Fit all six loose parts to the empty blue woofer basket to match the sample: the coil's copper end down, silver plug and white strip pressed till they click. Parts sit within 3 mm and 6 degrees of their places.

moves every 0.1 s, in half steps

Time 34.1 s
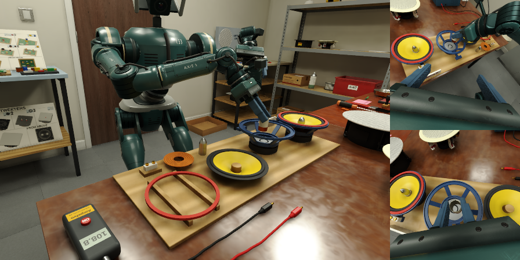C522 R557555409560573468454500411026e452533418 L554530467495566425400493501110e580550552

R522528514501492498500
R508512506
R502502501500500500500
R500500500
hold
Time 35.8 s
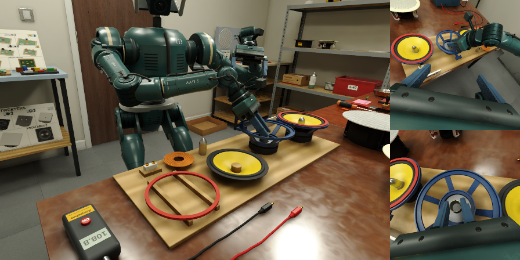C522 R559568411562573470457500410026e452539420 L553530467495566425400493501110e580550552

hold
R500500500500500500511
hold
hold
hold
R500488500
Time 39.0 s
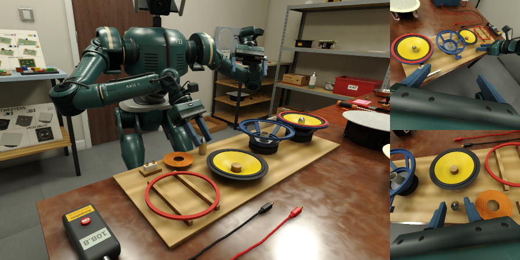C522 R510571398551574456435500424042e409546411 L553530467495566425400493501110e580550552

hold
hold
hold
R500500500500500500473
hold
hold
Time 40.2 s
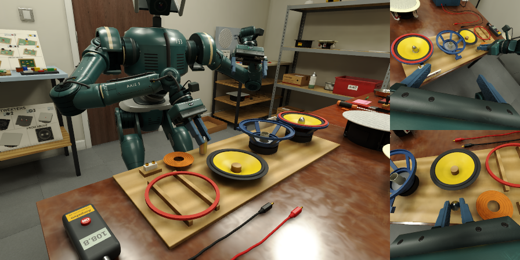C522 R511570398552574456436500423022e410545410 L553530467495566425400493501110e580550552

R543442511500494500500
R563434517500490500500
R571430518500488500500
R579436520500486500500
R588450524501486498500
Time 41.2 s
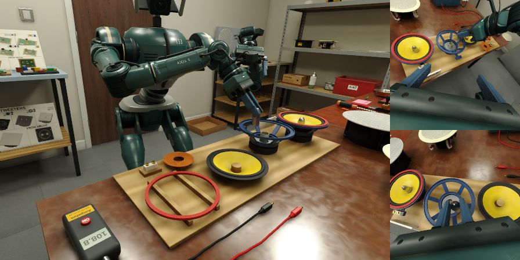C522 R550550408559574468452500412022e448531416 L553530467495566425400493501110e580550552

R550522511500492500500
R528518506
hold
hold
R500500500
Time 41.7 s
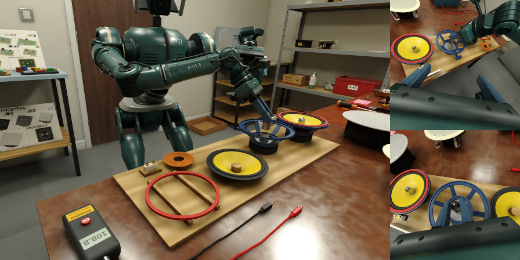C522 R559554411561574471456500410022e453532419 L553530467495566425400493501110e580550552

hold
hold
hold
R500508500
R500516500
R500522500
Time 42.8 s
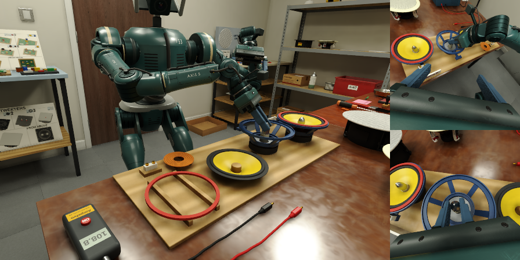C522 R559563411560574471456500410022e453536420 L553530467495566425400493501110e580550552

R500516500
hold
hold
R500508500
R500514500
R500520500
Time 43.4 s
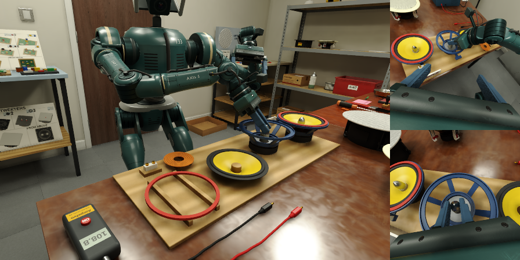C522 R559564411561573470456500410022e452537420 L553530467495566425400493501110e580550552

R500524500
hold
R500524500
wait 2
R500516500
R500508500e502510505
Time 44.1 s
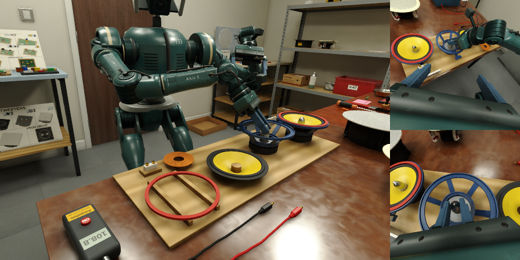C522 R559564411562573470456500410022e452537420 L553530467495566425400493501110e580550552

R499502502e503504503
R499496502
hold
hold
R499494502
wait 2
R499498502500500500512
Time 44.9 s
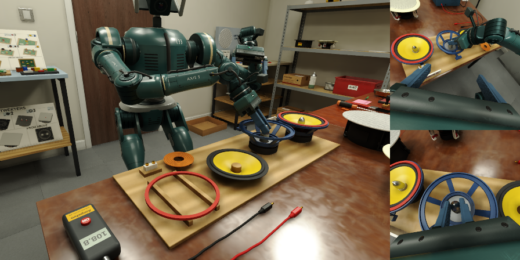C522 R559564411560574471456500410022e452538420 L554530467495566425400493501110e580550552

R499500502
hold
R499500497
R499482497
R496460498500500500540
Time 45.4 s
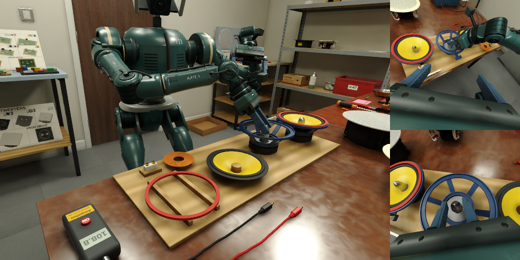C522 R559563411561574471456500410034e453537420 L553530467495566425400493501110e580550552

R477446492500504500540
R454446481500508500540
R428472470498512499540
R413500465499516497537
R403518461501518498500
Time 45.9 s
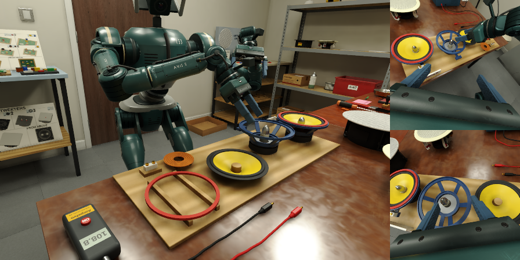C522 R545554405559573465449500414079e442535413 L553530467495566425400493501110e580550552

R403520461500516500500
R403524463498516499500
R403524463498516499500
R403524463500516500500
R403522463500516500500
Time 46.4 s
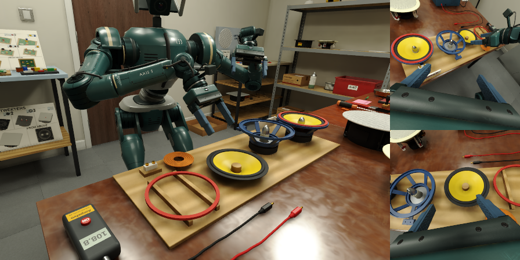C522 R519559396554572456437500423098e418540409 L553530467495566425400493501110e580550552

R403524461500518500500
R405526462498518499500
R414534466498516499500
R426540474500514500500
R447538481500510500500
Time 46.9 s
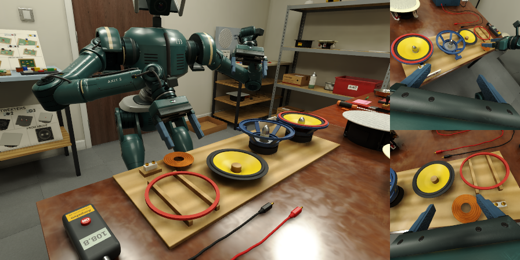C522 R496567387547571448426500433098e396543411 L553530467495566425400493501110e580550552

R466530487500506500500
R484516493500504500500
hold
hold
R500500500
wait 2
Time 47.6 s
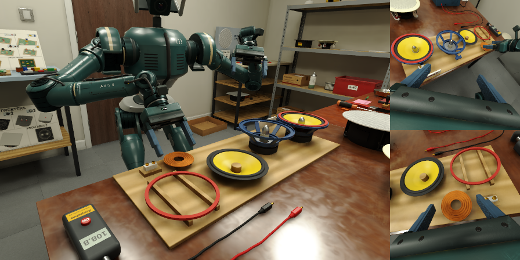C522 R491571385546571446424500435098e392544412 L553530467495566425400493501110e580550552

R507514494
R511526490
R508530492
R503522497
R501512498
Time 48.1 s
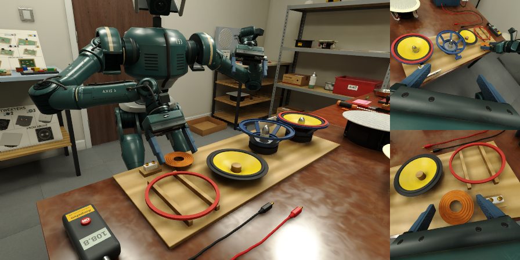C522 R493576383546571446424500435098e393546413 L553530467495566425400493501110e580550552

hold
hold
hold
R500500500500500500481
hold
hold
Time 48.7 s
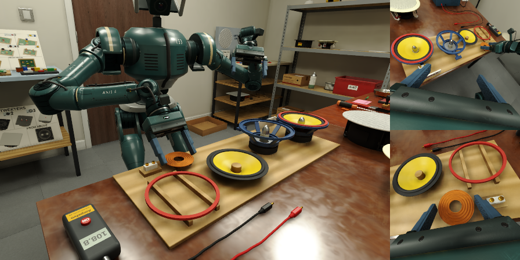C522 R493577383546571446424501435084e393546413 L553530467495566425400493501110e580550552

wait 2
R500500500500500500494
R504490502
R507472503500498500500
R522454510500494500500
R543444517500488500500e539488487
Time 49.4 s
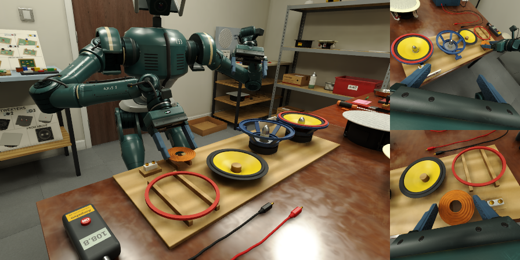C522 R495571384547571447425500434083e395544412 L553530467495566425400493501110e580550552

R565444527500484500500
R579450533500482500500
R590460538500480500500
R596472541500480500500
R598480541500480500500
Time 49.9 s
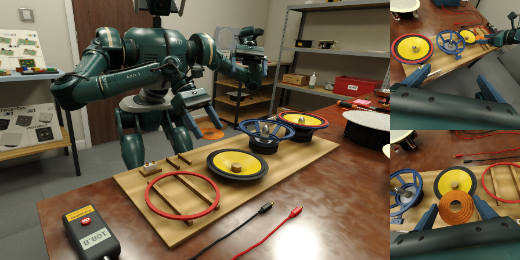C522 R516560393555571456437500423083e414541409 L553530467495566425400493501110e580550552

R598480541498480499500
R596480541498480499500
R596482541500480500500
R598482541501480498500
R597484543501480498500
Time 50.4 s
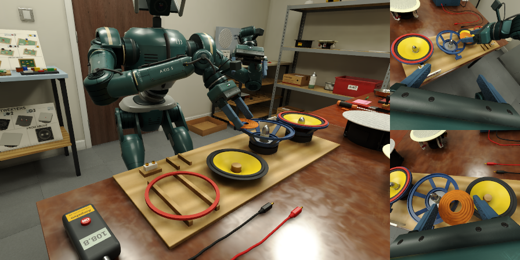C522 R542555403562571466452500412083e437536412 L553530467495566425400493501110e580550552

R589494540500480500500
R578510532498482499500
R554524522499488497500
R526532511
R507528503
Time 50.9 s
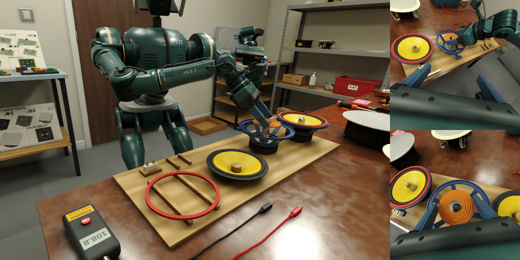C522 R559558411566571474464500407083e450535418 L554530467495566425400493501110e580550552

R500514500500500500500
hold
hold
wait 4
R500512500
R498524499
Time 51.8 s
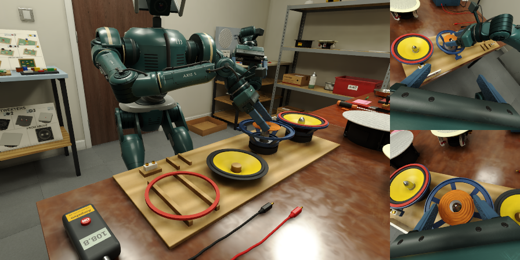C522 R559560411566571474464500407083e450537418 L553530467495566425400493501110e580550552

R498530499
R500526500
R500526500
R500524500
R500516500
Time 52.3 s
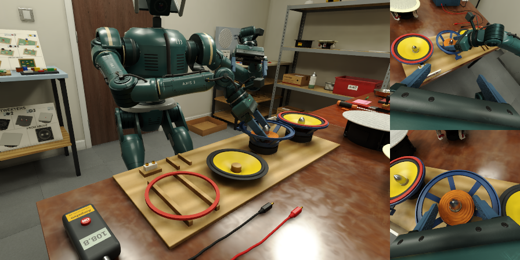C522 R559567411566571474464500407083e449540419 L553530467495566425400493501110e580550552

hold
hold
R500500500500500500510
R500500500500500500508
hold
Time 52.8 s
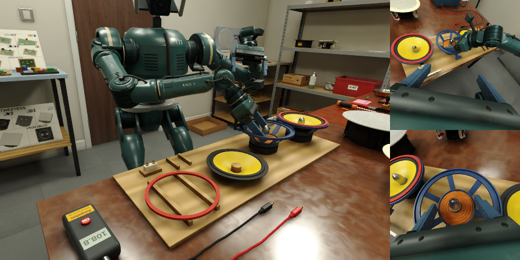C522 R559568411566571474464500407091e449541419 L553530467495566425400493501110e580550552

hold
R500496500
R500474500
R500450500502500501460
R495432498505506498460
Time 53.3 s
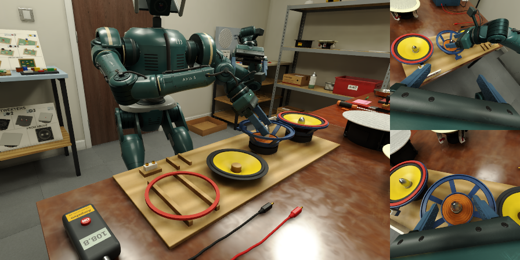C522 R559561411566571475463501407078e449538418 L553530467495566425400493501110e580550552

R487432494510512493460
R474452489514520489460
R466476483519526487460e472516490
R466494483522528486500e470528493
R472502485520528485500e473530497
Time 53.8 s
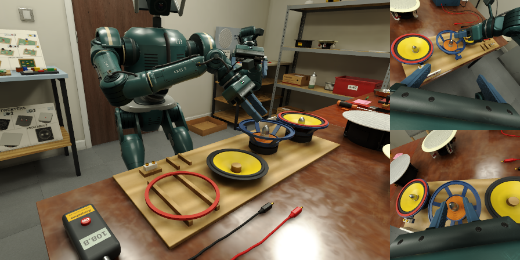C522 R553552408568568472448517416037e444538415 L553530467495566425400493501110e580550552

R471506487520528485500
R468508484522528486500
R466510483522528486500
R466508483520528485500
R463508484520528485500
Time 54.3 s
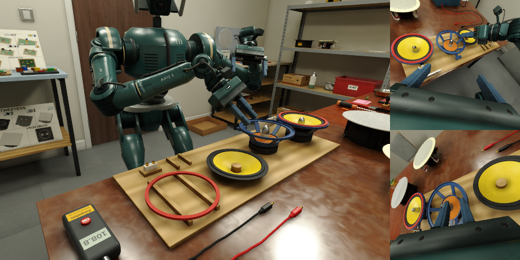C522 R543554403569564466432542440024e436546415 L553530467495566425400493501110e580550552

R463510484520528485500
R463512484522530486500
R463510484522530486500
R462510481520528485500
R464512482520528485500
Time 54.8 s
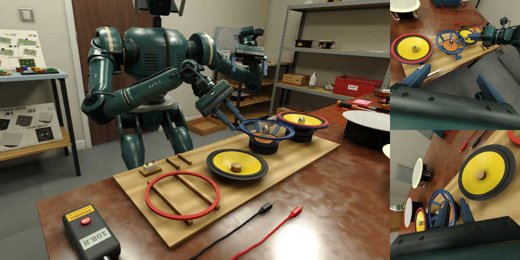C522 R534557399568562460427559466024e428554417 L553530467495566425400493501110e580550552

R466512483522528486500
R467514485522528486500
R465518485520528485500
R465520485520528485500
R469520486520528485500
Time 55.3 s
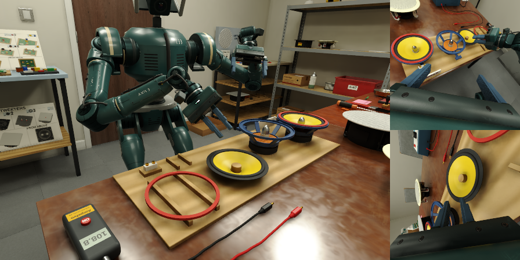C522 R524561395565560454433574501024e421561420 L553530467495566425400493501110e580550552

R471522487520528485500
R470526484522528486500
R471528487522528486500
R473526488519528487500e490532526
R476526489516526488500
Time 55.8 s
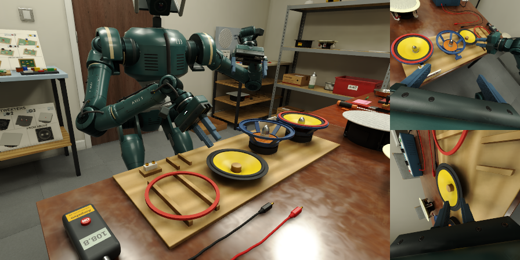C522 R517568391561561449447579531024e417569426 L553530467495566425400493501110e580550552

R482520492513520490500
R487514494510514493500
R493508497
R498502499503502499500
hold
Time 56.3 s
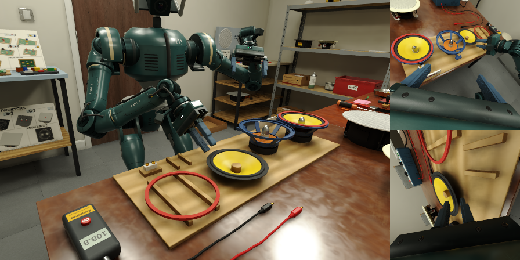C522 R514571390559561448454579541024e416572429 L553530467495566425400493501110e580550552

hold
hold
R512506492496500498500
R524514485495500496500
R525516483494500493500
R520510485492500492500
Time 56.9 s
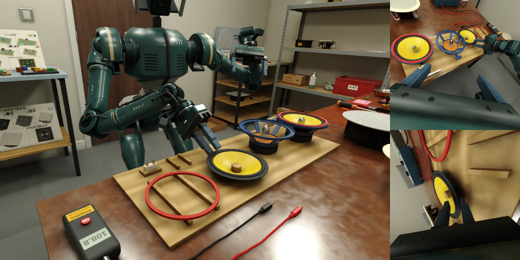C522 R518573387561558446456581538024e418573429 L554530467495566425400493501110e580550552

R513500490490500489500
R510490493486500483500
R507484494483498479500
R506482492482498481500
R505486494485500485500
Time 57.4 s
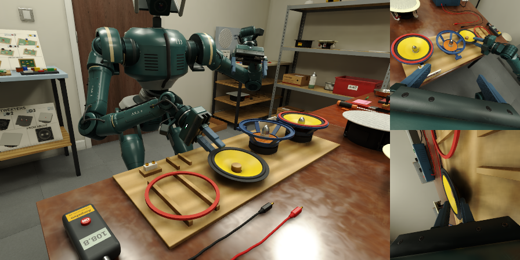C522 R521570385569542441468591527024e415576433 L553530467495566425400493501110e580550552

R503490497490500489500
R502494501494500493500
hold
hold
R500502500500500500476
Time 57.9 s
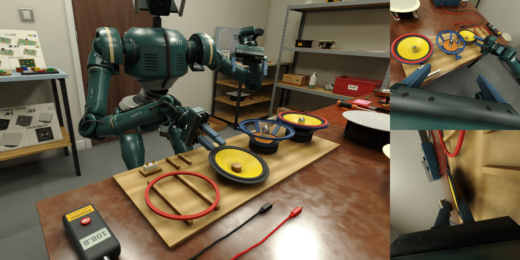C522 R521569385571535438474594523024e414577434 L553530467495566425400493501110e580550552

hold
hold
hold
R500500500
hold
hold
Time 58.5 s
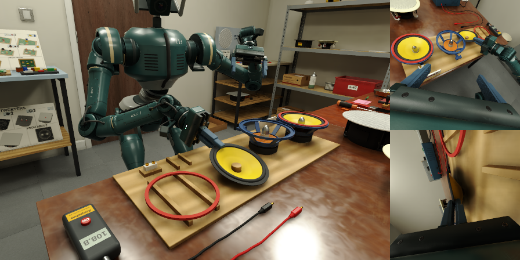C522 R521568385571534438474594522005e414578434 L553530467495566425400493501110e580550552

hold
R499496502497500497500
R497484503491500490500
R496458505488498484500
R497436507486496483500
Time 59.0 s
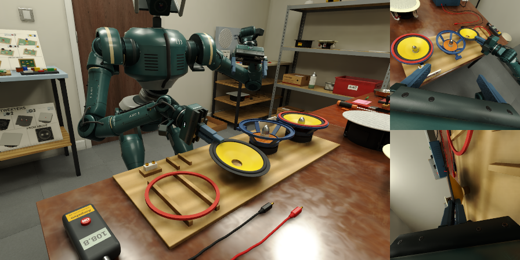C522 R521563386574524437482597516005e412579436 L553530467495566425400493501110e580550552

R511424520490490489500
R528424536494484493500
R547446561497482497500
R562476578499482497500
R569492586499482497500
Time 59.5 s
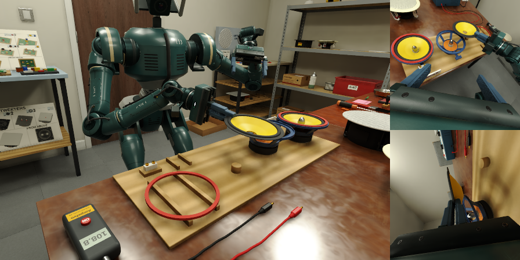C522 R531550400583518447485598510005e418576433 L553530467495566425400493501110e580550552

R569494586499482497500
R564496583499484497500
R555500573499486497500
R536512547498490499500
R518522523
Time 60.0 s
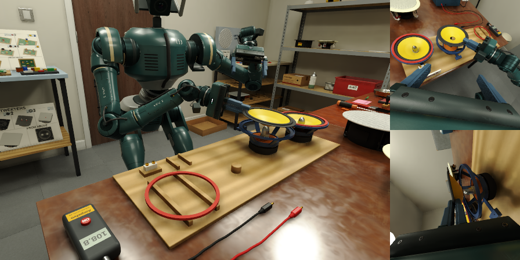C522 R545551417589516457486599506005e429577438 L553530467495566425400493501110e580550552

R505518509
R501508503
hold
hold
R500500500
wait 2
R500508500499500497500
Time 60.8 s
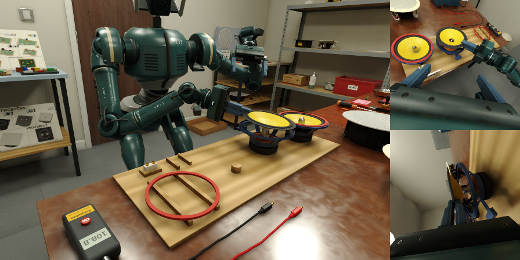C522 R545552418589516457486599507005e429578439 L553530467495566425400493501110e580550552

R498518499498500495500
R497524501498500495500
R499520502e492512518
R500518500e495508515
R500514500
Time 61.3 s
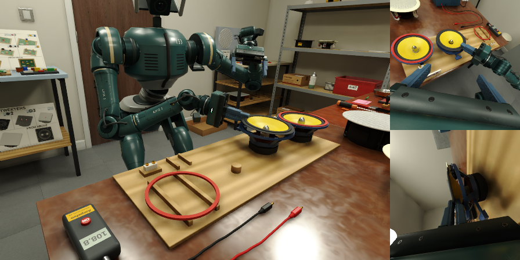C522 R545557418590512457489599505005e427581443 L553530467495566425400493501110e580550552

R500510500
hold
R498500499
R497500501
hold
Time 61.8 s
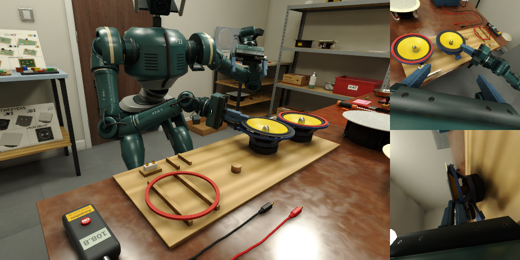C522 R545558418590512457489599505005e427582443 L553530467495566425400493501110e580550552

hold
hold
R499496502502500501511
R497492501503500503515
R495492502505500509500
R492498503508500517509
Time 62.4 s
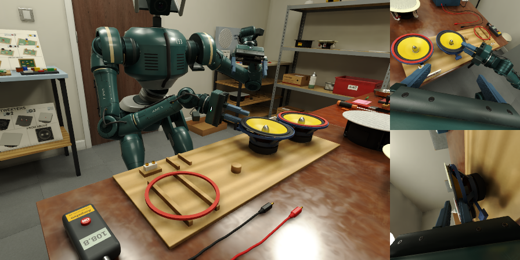C522 R545557418589516457486599507020e427580442 L554530467495566425400493501110e580550552

R492500503513500525500
R493500501515500531500
R495498502516500533500
R495498502517500536500
R497500501517500536500
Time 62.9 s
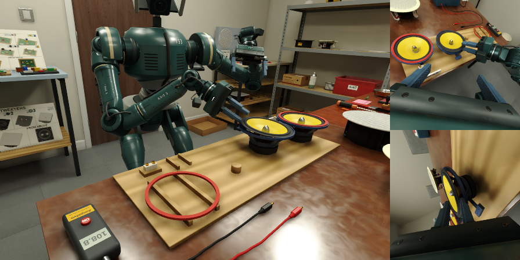C522 R543557419581544461460590519024e434572434 L553530467495566425400493501110e580550552

R500500500516500533500
R500502500516500533500
R500502500516500533500
R502504501518500534500
R502504501517500532500
